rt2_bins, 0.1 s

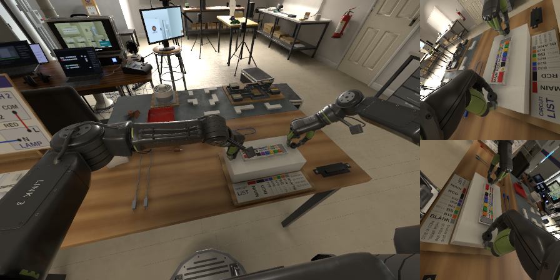R 456 -423 99, 0 0 -100, 27 96 0, 9, tips 14 30 124, 16 64 126, 7 45 63, -10 43 56, -22 42 51. L 443 -163 98, 1 0 -100, -64 76 -1, 9, tips 15 -29 124, 15 -63 126, 7 -44 66, -9 -40 58, -21 -40 53. Camera 103 -16 562, 68 -11 -73, -16 -99 0

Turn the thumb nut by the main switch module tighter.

0 128 128 128 128 129 94 255 128 128 128 128 128 128 128 128 128 128 128 128 128 128 128 128 128 128 128 128 103 255 128 128 128 128 128 128 128 128 127 127 128 128 128 128 128
